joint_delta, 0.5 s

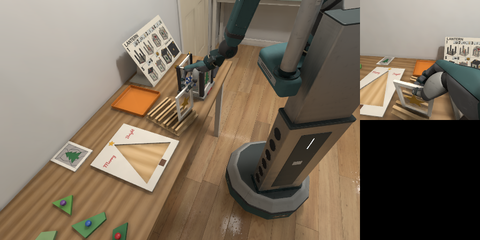R joints -86 33 131 -35 54, 57 533 1010, -46 44 -77, 69 72 1, 3, tips 15 36 124, 21 54 126, 4 54 125. Torso joints 740. Base. Camera -631 571 1567, 67 0 -74, -9 -99 -9

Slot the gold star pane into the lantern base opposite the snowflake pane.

R501472498530502497t502516494i499489496m500496498 B500500500
